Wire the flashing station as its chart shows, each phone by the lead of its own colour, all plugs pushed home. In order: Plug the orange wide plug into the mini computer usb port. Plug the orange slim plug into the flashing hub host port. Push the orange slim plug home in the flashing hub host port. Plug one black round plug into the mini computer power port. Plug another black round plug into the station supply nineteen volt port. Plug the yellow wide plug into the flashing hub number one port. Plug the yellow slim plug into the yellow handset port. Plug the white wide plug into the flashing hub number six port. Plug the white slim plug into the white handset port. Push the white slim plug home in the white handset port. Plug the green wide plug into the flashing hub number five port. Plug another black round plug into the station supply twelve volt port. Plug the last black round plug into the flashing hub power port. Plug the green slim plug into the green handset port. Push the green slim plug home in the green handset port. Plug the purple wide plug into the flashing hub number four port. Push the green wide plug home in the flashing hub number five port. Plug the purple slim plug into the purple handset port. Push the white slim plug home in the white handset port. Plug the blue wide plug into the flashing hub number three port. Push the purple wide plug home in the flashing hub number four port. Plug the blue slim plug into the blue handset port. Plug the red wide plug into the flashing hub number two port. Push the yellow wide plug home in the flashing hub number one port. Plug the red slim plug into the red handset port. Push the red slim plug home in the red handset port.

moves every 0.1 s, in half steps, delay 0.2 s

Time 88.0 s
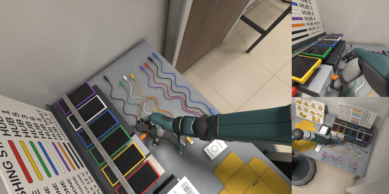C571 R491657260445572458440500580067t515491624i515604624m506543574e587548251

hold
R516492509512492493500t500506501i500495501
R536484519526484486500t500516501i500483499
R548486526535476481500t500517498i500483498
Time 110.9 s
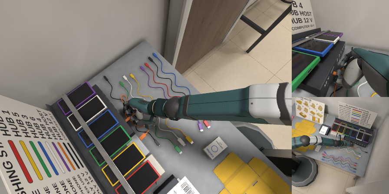C571 R472662278451578461439501580006t518532606i518563608m506544575e582566262

R537478530499506498500
R525486521
hold
hold
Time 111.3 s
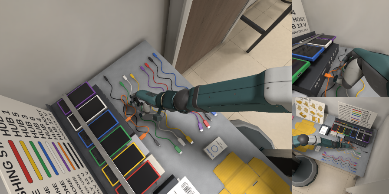C571 R479657283450578463442502582006t518532606i518563608m506544575e583554265

hold
R501500502500500500500
hold
Rt501497504i499504506
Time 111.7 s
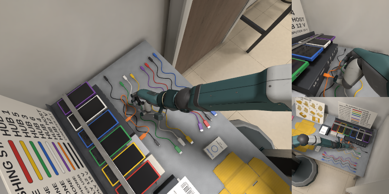C571 R480656284450578463443502582006t518532606i518563608m506544575e583552266

Rt500485514i497517515
Rt500471518i496533517
Rt499462513i498537509
Rt499472505i501525501
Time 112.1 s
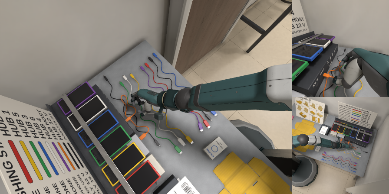C571 R480656284450578463443502582012t518528611i517568615m506544575e583552266

Rt498484499i502512498
Rt498493498
Ri500502500
hold
